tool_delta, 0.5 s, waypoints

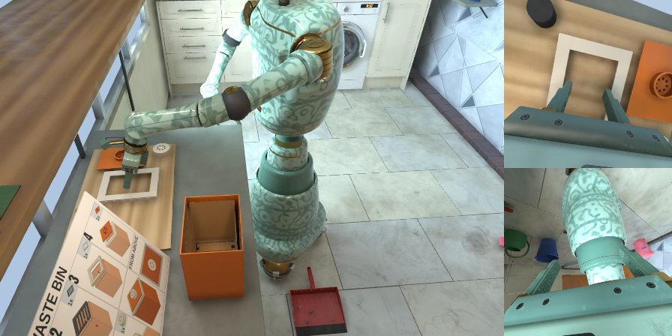R -97 983 1494, 50 77 -40, 63 -1 78, 110. L -395 764 872, -34 94 -5, -13 0 99, 58. Base. Camera 1672, 0 64 77, 100 -1 0

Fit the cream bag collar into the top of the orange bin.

R500500500 L493500521500500500540
